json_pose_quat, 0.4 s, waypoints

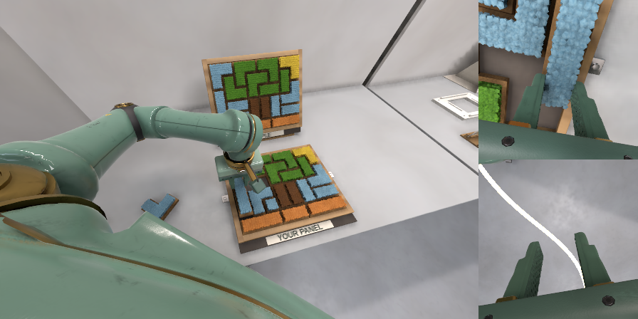R 247 -469 143, 1 0 -100, 96 -29 1, 36. L 349 128 58, 0 0 -100, -63 77 0, 29. Base. Head 26 54. Camera 152 31 485, 52 25 -81, 43 -90 0
{"right": {"position": [0.247, -0.469, 0.143], "rotation": [0.003, 0.802, 0.598, 0.001], "gripper": 0.036}, "left": {"position": [0.349, 0.128, 0.058], "rotation": [0.001, 0.336, -0.942, -0.001], "gripper": 0.029}, "base": [0.000, 0.000, 0.000], "head": [0.449, 0.950]}

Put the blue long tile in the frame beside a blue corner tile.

{"left": {"position": [0.349, 0.127, 0.047], "rotation": [-0.002, 0.339, -0.941, -0.003], "gripper": 0.019}}
